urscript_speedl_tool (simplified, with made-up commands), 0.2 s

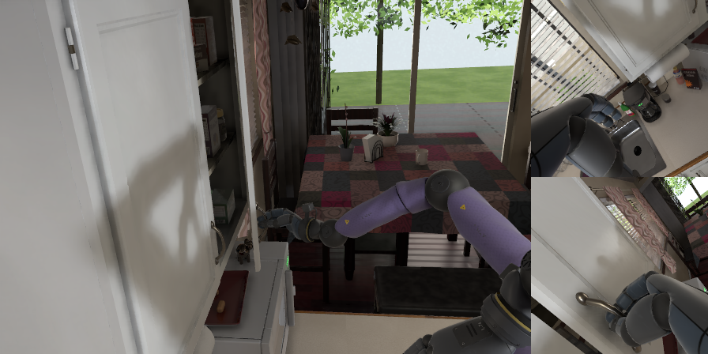R -46 592 1112, -99 12 -2, -1 5 100, 0, tips 17 37 104, 26 41 105, 7 41 105. L 205 495 454, 0 100 0, 100 0 -4, 83, tips 17 11 104, 26 -92 107, 7 -92 107. Camera 2147, -2 38 92, 100 6 0

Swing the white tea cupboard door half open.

right: speedl(in_tool([-0.017, 0.051, -0.208, -0.10, -0.01, 0.01]), a=5)
right: rq_move(255)
right: set_thumb([0.000, 0.000, 0.000])
right: set_index([0.000, 0.000, 0.000])
right: set_middle([0.000, 0.000, 0.000])
left: speedl(in_tool([0.000, -0.002, 0.000, 0.00, 0.00, 0.00]), a=5)
left: rq_move(0)
left: set_thumb([0.000, 0.000, 0.000])
left: set_index([0.000, 0.000, 0.000])
left: set_middle([0.000, 0.000, 0.000])
